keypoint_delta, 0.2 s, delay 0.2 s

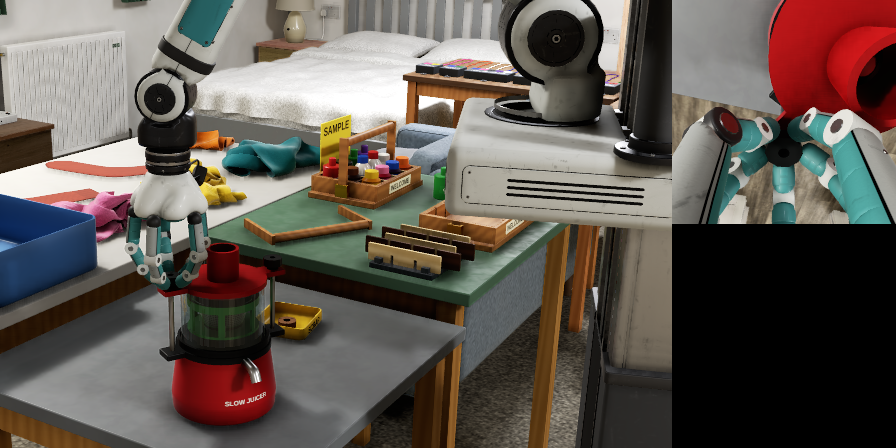R -216 493 1290, 0 100 0, 33 0 -94, 23, tips 0 -19 147, 18 -6 146, 12 16 146, -12 16 146, -19 -6 146. Base. Camera 712, 1 31 95, 100 -3 0

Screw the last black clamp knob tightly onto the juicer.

R500500499528500485472500518t500510496i487504493m493491495r508489493l512504493 B500500500
